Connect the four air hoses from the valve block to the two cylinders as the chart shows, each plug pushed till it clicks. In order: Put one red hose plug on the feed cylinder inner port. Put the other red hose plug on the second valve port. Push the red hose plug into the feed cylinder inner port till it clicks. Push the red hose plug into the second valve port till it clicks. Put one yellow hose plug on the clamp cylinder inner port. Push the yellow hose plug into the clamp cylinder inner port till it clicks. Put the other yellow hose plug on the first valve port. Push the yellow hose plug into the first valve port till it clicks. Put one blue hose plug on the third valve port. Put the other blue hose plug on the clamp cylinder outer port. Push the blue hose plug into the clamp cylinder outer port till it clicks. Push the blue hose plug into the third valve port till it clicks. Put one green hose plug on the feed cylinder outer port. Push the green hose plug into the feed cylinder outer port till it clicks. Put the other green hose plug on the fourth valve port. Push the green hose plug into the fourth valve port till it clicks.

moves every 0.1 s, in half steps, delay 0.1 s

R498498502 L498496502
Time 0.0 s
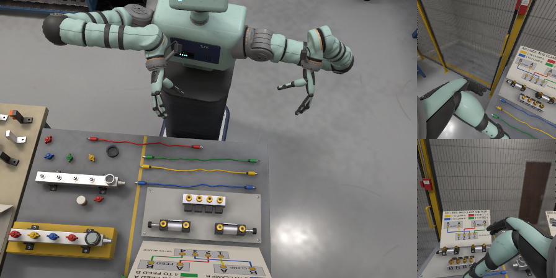C565 R489728379560568458452488413081t513490603i518589604m503590605e400705429 L582732389431567472437463568081t513510603i518411604m503411605e641748444

R498492504 L498490504
R498478506e500484504 L498478506e503474516
R498460508498500500500e501468510 L498462506498500500500e506454528
R498448508e503458512 L498450508e504442526
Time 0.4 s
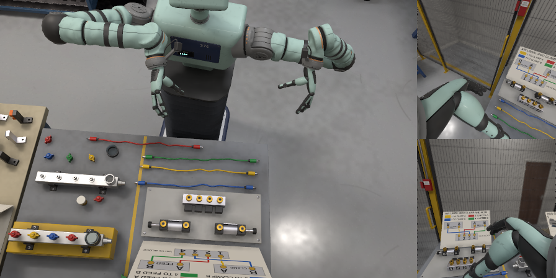C565 R489723379560568458452488413081t513490603i518589604m503590605e401701430 L582727389431566472437463568081t513510603i518411604m503411605e641742447

R498444506e503458512 L500444508e503438518
R498448502e503458512 L498448502e503440514
R498460500e502464508 L498458500e503450512
R498462498e500464508 L498460500e503454512
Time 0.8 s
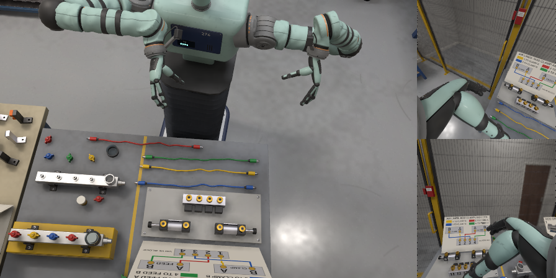C565 R489712380560568458452488413081t513490603i518589604m503590605e401692433 L582716390431566472437463568081t513510603i518411604m503411605e641729451

R498462500e500464508 L498460500e503454512
R498462502e500466508 L498462502e503454510
R496464502e500468506 L498464502e500456508
R496472500e500470502 L498470500e503462510
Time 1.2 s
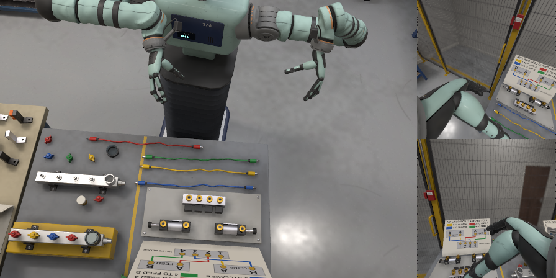C565 R489704380560568458452488413081t513490603i518589604m503590605e401684434 L582708390431566472437463568081t513510603i518411604m503411605e642719453

Re500482500 Le502476508
R498498500
hold
hold
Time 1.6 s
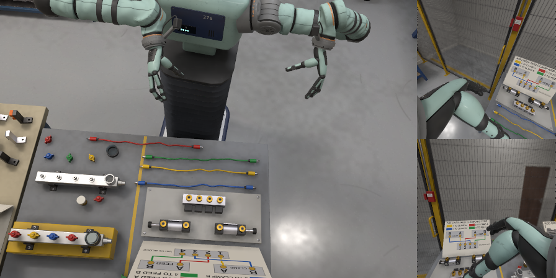C565 R489703379560568458452488413081t513490603i518589604m503590605e401682434 L582707390431566472437463568081t513510603i518411604m503411605e642717454

hold
L496494504500500500500
B506505505
L498496504 B516514516
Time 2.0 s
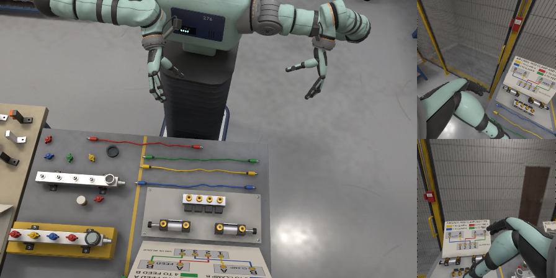C565 R489703379561567458453488413081t513490603i518589604m503590605e402682432 L582706390431567471436463568081t513510603i518411604m503411605e643716454

R504500494502500500500 B527523526
B534528532
B535529533
B530525528
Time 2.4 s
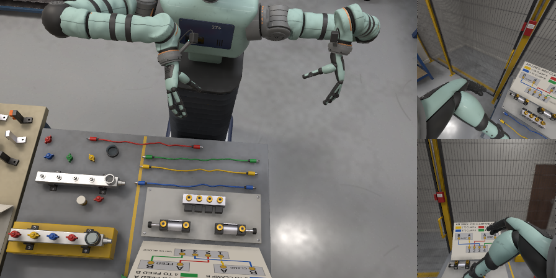C565 R509703361564568464461489409081t513490603i518589604m503590605e416682408 L601707380434566466431463562081t513510603i518411604m503411605e654716451

B520517519
hold
L480484529498500498500
hold
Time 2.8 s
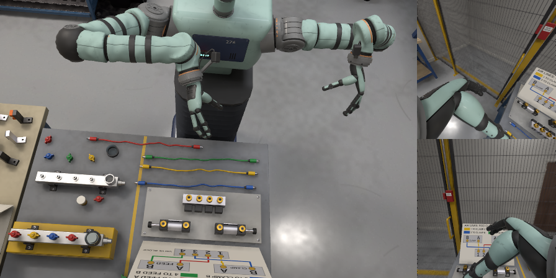C565 R516703356565568466464488407081t513490603i518589604m503590605e421681400 L607707378435566463429463559081t513510603i518411604m503411605e658716450

hold
hold
hold
hold
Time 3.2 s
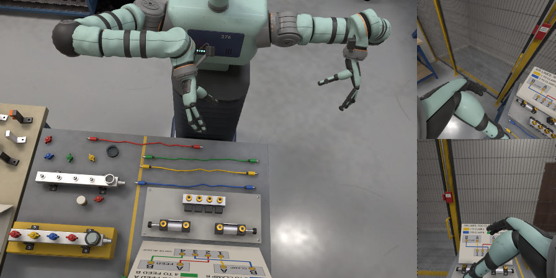C565 R516703356565568466464489407081t513490603i518589604m503590605e422682399 L607707378435567464429463559081t513510603i518411604m503411605e658716450

hold
L493492512
hold
R498498502
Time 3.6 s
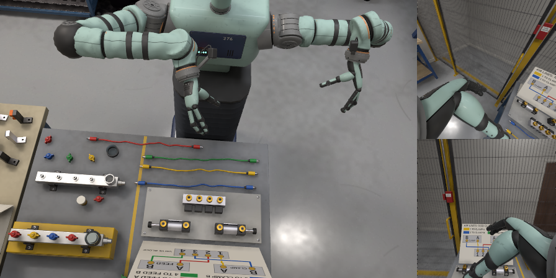C565 R516703357565568466464488408081t513490603i518589604m503590605e422682399 L607707379435567463429463559081t513510603i518411604m503411605e658716450

R504504500504500496500
R510514505513498491500
R513526513523494484500e494520494
R518536523536494472500e491528491
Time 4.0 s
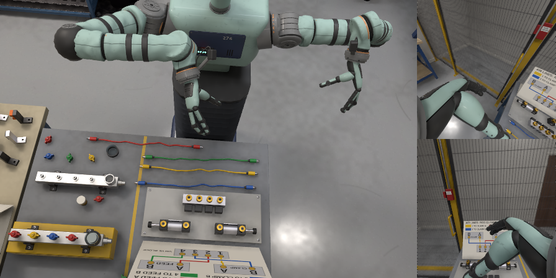C565 R518707357570566474465500406081t513490603i518589604m503590605e422684398 L607707378435567464429463559081t513510603i518411604m503411605e658716450

R524542534549494463500e491538487
R527544542559496454500e491550485
R533540548572498445500e485560487
R536532553587500438500e485572487
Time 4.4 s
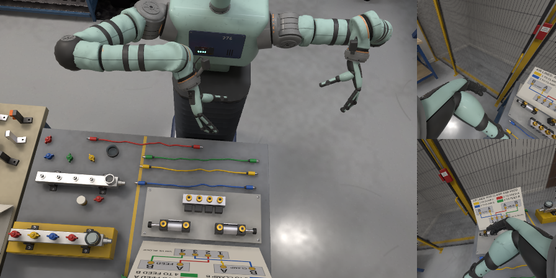C565 R526716367590544501476551418081t513490603i518589604m503590605e419695395 L607707378435567464429463559081t513510603i518411604m503411605e658716450

R534516553599504431500e483580491
R525496546612512424500e480588499
R514476531622518418500e475598506
R497460510632522415500e477602514
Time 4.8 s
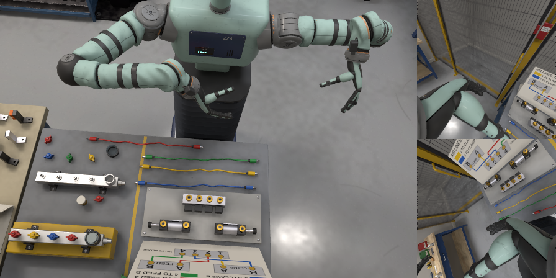C565 R532714376598483504517598486081t513490603i518589604m503590605e415713394 L607707378435567464429463559081t513510603i518411604m503411605e658716450

R477456480642526414500e478604525
R456462447651528412500e480608533
R432482419653530411500e481610545
R409512401655532411500
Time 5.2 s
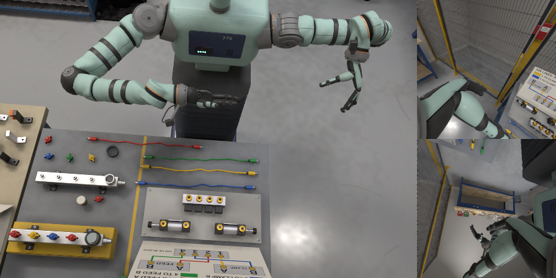C565 R522706363569457441572532561081t513490603i518589604m503590605e410734401 L607707378435567464429463559081t513510603i518411604m503411605e658716450

R391548394653534411500
R381586399647536410500
R378618417643538412500
R382640443634540415500
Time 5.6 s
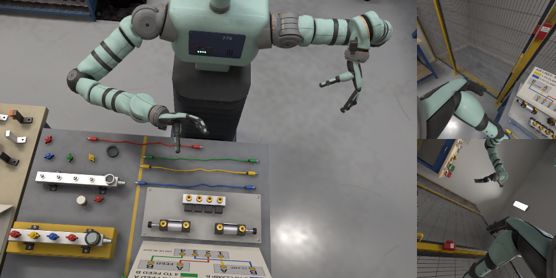C565 R497726340536518409568428512081t513490603i518589604m503590605e406753416 L607707378435567464429463559081t513510603i518411604m503411605e658716450

R388654470622542422500
R400658497611542430500
R414652522601540435500
R429636539588538444500e503538568
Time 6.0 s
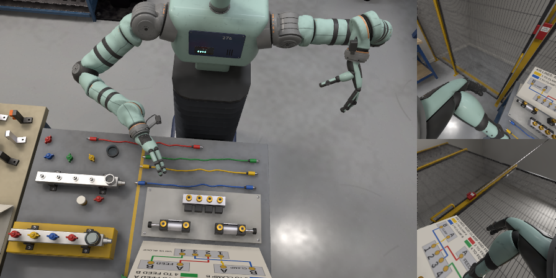C565 R475761338538569439515430430081t513490603i518589604m503590605e405764434 L607707378435567464429463559081t513510603i518411604m503411605e658716450

R443618546577536455500e506532561
R456596549565530465500e504520550
R469572546550524471500e501512540
R479550537535518480500e500508528
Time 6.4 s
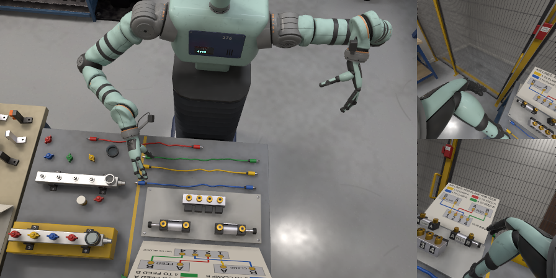C565 R465784349550580467481473406081t513490603i518589604m503590605e405769445 L607707378435567464429463559081t513510603i518411604m503411605e658716450

R488528523523510490500e501504516
R493510512510504497500e500500506
hold
hold
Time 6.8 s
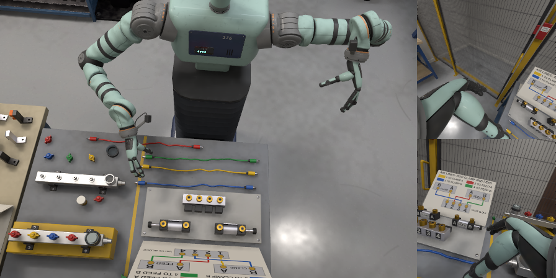C565 R463788352552581473476483404081t513490603i518589604m503590605e405770448 L607707378435567464429463559081t513510603i518411604m503411605e658716450

R500496500500500500500
hold
L498498502500500502500
L492502499501500508500
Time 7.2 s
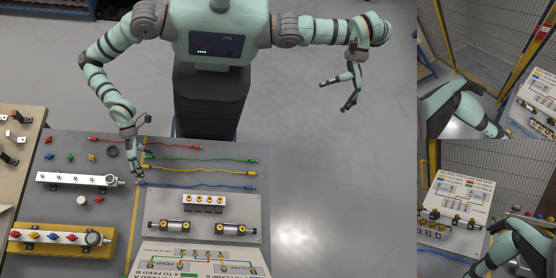C565 R464788352552581473476484404081t513490603i518589604m503590605e405770447 L607707378435566464429462559081t513510603i518411604m503411605e658716450

L484506495503500518500
L474508492506500532500e500514500
L463510489509500547500e500520500
L453510487512498561500e500532498
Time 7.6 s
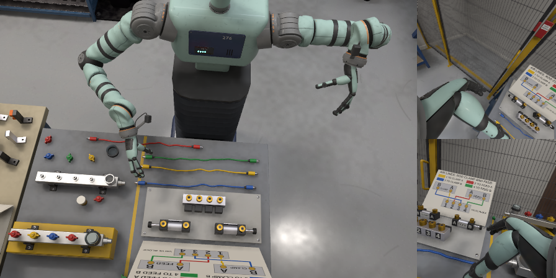C565 R464788352552581473476484404081t513490603i518589604m503590605e405769447 L601709376421551466440444557081t513510603i518411604m503410605e658719449

L447506486519496576500e500538500
L443496484528494592500e498542498
L443484482538490607500e496546496
L452474476552488620500e494554494
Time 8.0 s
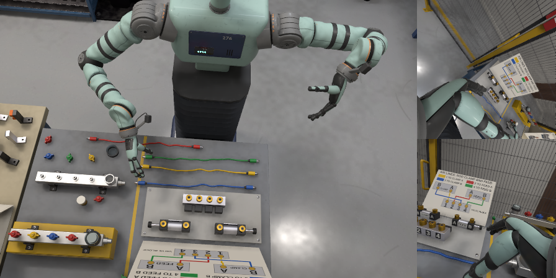C565 R464788352552581473476484404081t513490603i518589604m503590605e405770447 L588707372406496466489409539081t513510603i518411604m503410605e658728449

L468466468567486631500e491560489
L491468455582484640500e489564491
L512482439596484647500e485564491
L529506424608488650500e481564489
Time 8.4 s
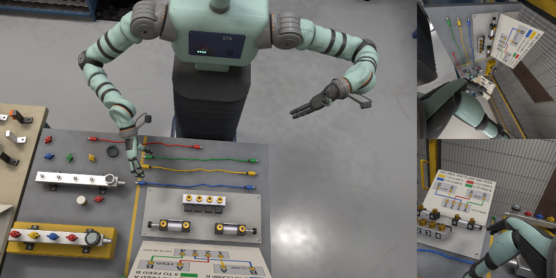C565 R464788352552581473476484404081t513490603i518589604m503590605e405770447 L586700360450444434579439492081t513510603i518411604m503410605e656740446

L540540415616492649500e479562488
L538582413620494647500
L528620418622494641500
L509650432623494633500
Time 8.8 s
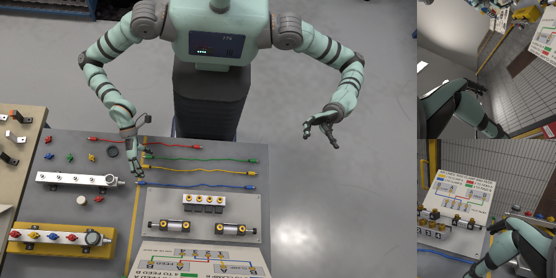C565 R464788352552581473476484404081t513490603i518589604m503590605e405770447 L596718339496497400582556495081t513510603i518411604m503410605e650754443

L485670457622490623500
L463676481617488609500e475540486
L447670506608488592500e477530486
L440652526599488575500e479528486
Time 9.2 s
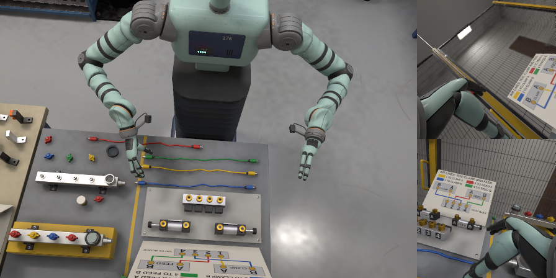C565 R464788352552581473476484404081t513490603i518589604m503590605e405769447 L588759334473565429515575564081t513510603i518411604m503410605e644764440

L439628540588488558500e481524487
L445602544573488543500e485518487
L453576543558492530500
L465554536543494521500
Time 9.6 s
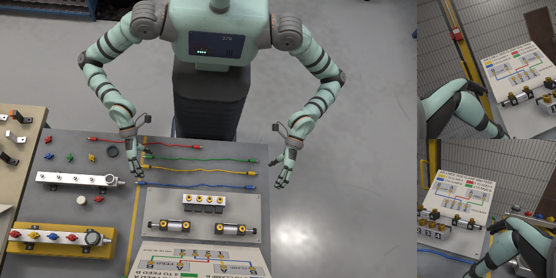C565 R463788352552581473476484404081t513490603i518589604m503590605e405770447 L575784344449580468487529595081t513510603i518411604m503410605e640769437

L480530525527496512500
L491510511
hold
L500496502500500500500
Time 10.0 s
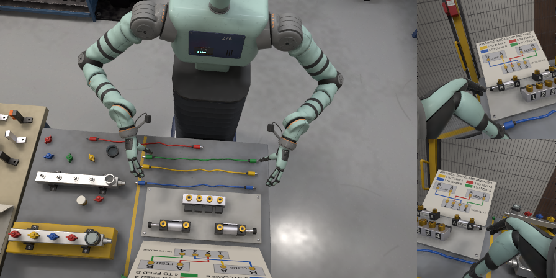C565 R463788352552581473476484404081t513490603i518589604m503590605e405770447 L572788347445581477484517597081t513510603i518411604m503410605e639770437

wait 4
L502494502
hold
hold
R483500513502498506500t500501500i500499500m500499500 L481500513502502494500t500499500i500501500m500501500
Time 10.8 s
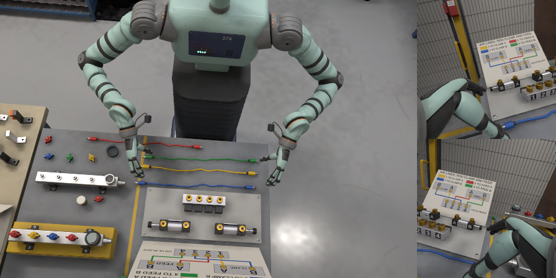C565 R463788352552581473476484404081t513490603i518589604m503590605e405770447 L572788347445581477484517597081t513510603i518411604m503410605e639770437

R464502526503498512500t500506501i500494501m500493500 L458502525503504488500t500494501i500506501m500507500
R452504533505498516500t500511501i500488501m500488500 L444504532503504484500t500489501i500512501m500512500
R443504538507496521500t500515501i500486501m500488500 L435504537505504480500t500485501i500514501m500512500
R437506540508494523500t500513500i500488500m500488500 L431504539506506478500t500487500i500512500m500512500
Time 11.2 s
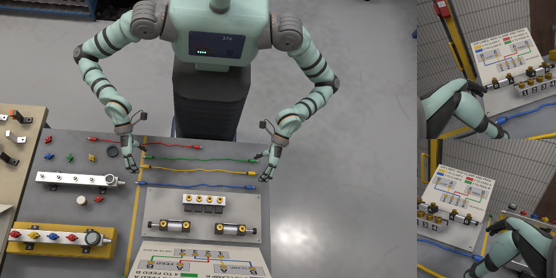C565 R455790357544586476479484404071t513497604i518580605m503581605e398761454 L563790353453586481488516598071t513503604i518420605m503419605e632776433

R437506540508494523500t500512500i500489500m500488500 L429506539506506478500t500488500i500511500m500512500
R439506542508496523500t500512500i500489500m500488500 L429506541505506480500t500488500i500511500m500512500
R439506542508496523500t500513500i500488500m500488500 L429506541505506480500t500487500i500512500m500512500
R439506542508496523500t500511500i500489500m500488500 L431506541506506478500t500489500i500511500m500512500
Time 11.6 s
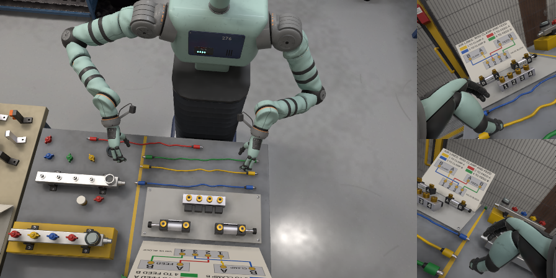C565 R440792366529594483485486402042t513512605i518566606m504567605e392747461 L547792361466593486494513599042t513488605i518434606m503433605e618783426

R439506542508496523500t501511498i500493499m500496499 L431506541506504478500t501489498i500507499m500504499e415530478
R437506542506494525500t500499500i500498500m500499500 L429506541504504478500t500501500i500502500m500501500e409526483
R437506542506494525500t500501500i500499500m500498500 L429506541506506478500t500499500i500501500m500502500e404524493
R439506542508496523500t501514496i500488497m500493498 L431506541506506478500t501486496i500512497m500507498
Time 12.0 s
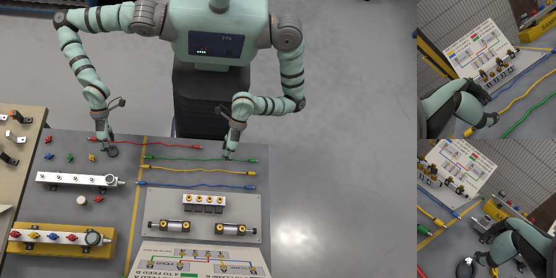C565 R425794375513599488492489401026t513521604i518558605m504561605e389733468 L531794370482598490500510599026t513479604i518442605m503439605e598790422

R441508542508496523500t499500500i500499500m500498500 L431508541506506478500t499500500i500501500m500502500
R441510540508496523500t500509498i500494498m500497499 L433510539505504480500t500491498i500506498m500503499
R445514536506496523500t499494502i500506501m500501501 L437512538503504482500t499506502i500494501m500499501e421504512
R456524529505498518500 L450522532503504484500e448500504
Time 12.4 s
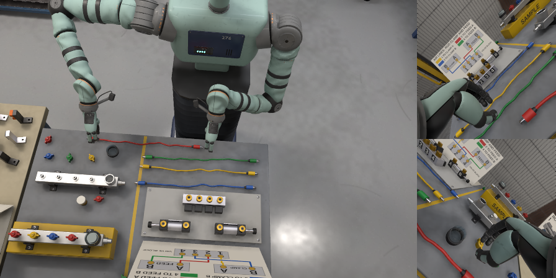C565 R410797384496600494496494400016t513526603i518553604m504557604e389725474 L516797378498600495505505600015t513473603i518447604m503444604e578792425

R468532522505498512500 L464532522503504490500e472498502
R483532511i500502501 L481536511502502494500i500498501e496498496
R496528504502500504500 L496532504
R502516500 L502516500
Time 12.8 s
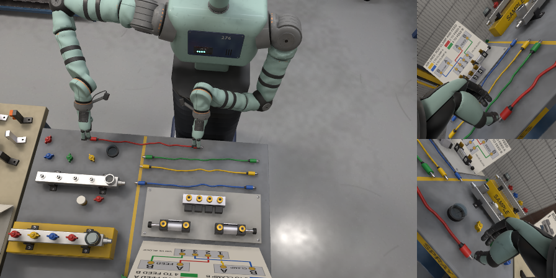C565 R404804387489599497498496400022t512522604i518557605m504557605e390729475 L509804382506600496507503600022t512478604i518443605m503443605e575792424

hold
L502498502
hold
hold
hold
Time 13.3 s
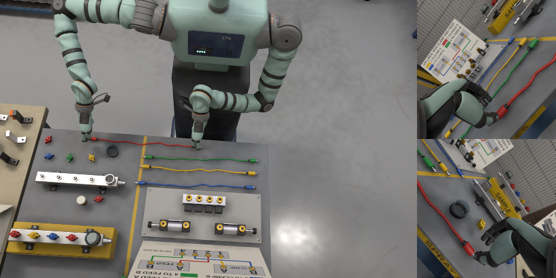C565 R404806387488599497498497400023t512522604i518557605m504557605e390730475 L509806382505600497507503600022t512478605i518443605m503443605e576792424

R504494502 L504498500
R504492502
hold
hold
R504512500 L502512500
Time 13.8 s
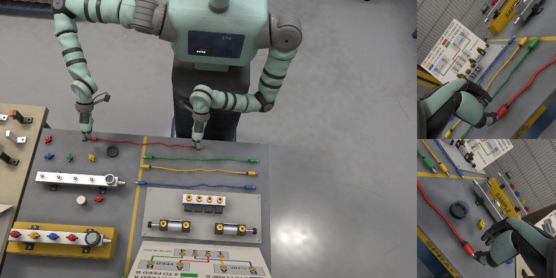C565 R404805388488599497498497400023t512522604i518557605m504557605e390729475 L509806382505600497507503600022t512478605i518443605m503443605e576792424

R506530498498502500500 L500528500500500502500
R508534497 L498534500500498502500
R508532499500502500500 L500532498
R506526498 L500524498
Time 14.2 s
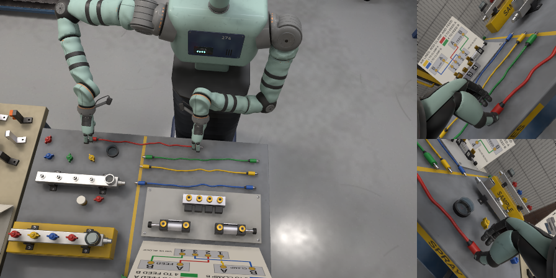C565 R405812387488599496497496400023t512522604i518557605m504557605e391738475 L509812382505600496506503600022t512478605i518443605m503443605e579791423

R506516498500502500500 L500516500500500502500
R504506500 L502508502
R504500502
R502500502 L502500500t500501500
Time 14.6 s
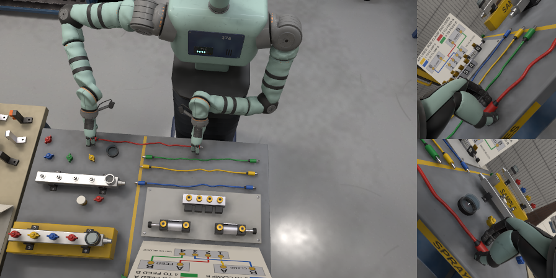C565 R406815387488599497496496400022t512522604i518557605m504557605e392741475 L509815382504600496506503600022t513477604i518443605m503443605e579791422

hold
Rt502502500i500497500m500498500 Lt500498500i500503500m500502500
Rt501505500i500494500m500496500 L502498500t500496500i500506500m500504500
R500496502m500496500 Lm500504500
Ri500494500m500496500 Lt500496500i500506500m500504500
